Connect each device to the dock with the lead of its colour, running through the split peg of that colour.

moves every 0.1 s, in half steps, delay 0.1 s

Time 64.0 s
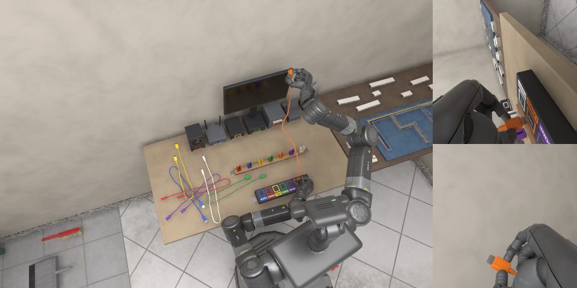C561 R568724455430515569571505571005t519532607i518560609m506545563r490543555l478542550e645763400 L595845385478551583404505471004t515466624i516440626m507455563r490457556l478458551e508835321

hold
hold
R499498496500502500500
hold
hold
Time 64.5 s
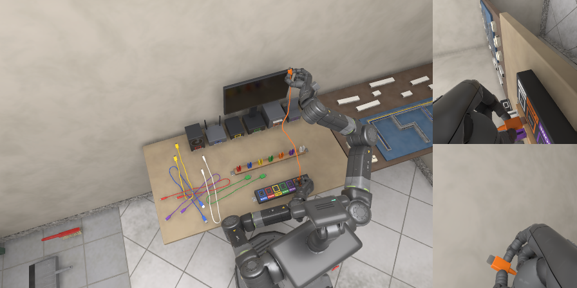C561 R568724455430515570571505570005t519532607i518560609m506545563r490543555l478542550e645763400 L595845385478551583404505471004t515466624i516440626m507455563r490457556l478458551e508835321

L499502496500498502500
L499506494498494502500
L499508494
L499508496
Rt499506497 L500510498
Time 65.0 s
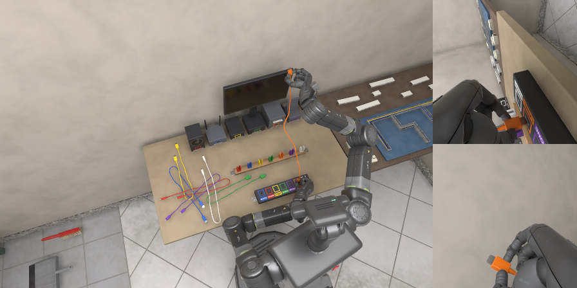C561 R568724455430515570571505570005t519532607i518560609m506545563r490543555l478542550e644763400 L595847384475552582405504469004t515466624i516440626m507455563r490457556l478458551e510836321

L498510498
Lt505478491
L498506498
hold
L498504498
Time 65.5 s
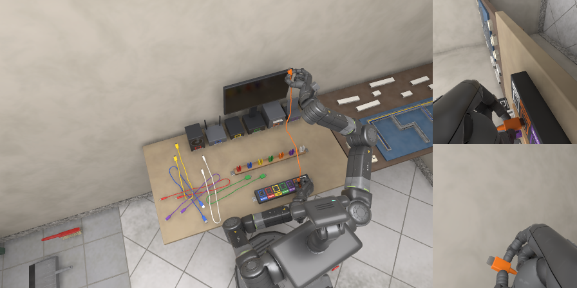C561 R568724455430515570571505570005t518532607i518560609m506545563r490543555l478542550e644763400 L595848384475551582405504469004t514466624i516440625m507455563r490457556l478458551e510837320

hold
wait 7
Lt506478492
L496504499498500498500t508468485i507532483
L494506499497502495500t508462480i508538478
L494510499t509461480
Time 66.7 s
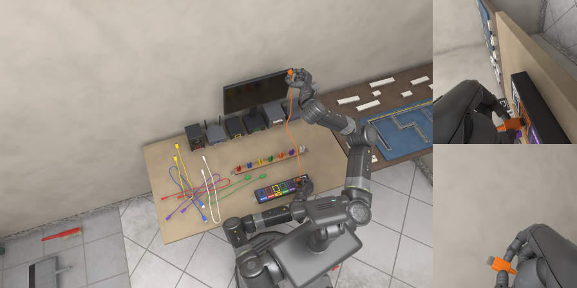C561 R568724455430515570571505570005t518532607i518560609m506545563r490543555l478542550e645763400 L595848384476552582405504469003t515466624i516441625m507455563r490457556l478458551e509837320

L496512499
L496516499i509538477
L496518499
hold
hold
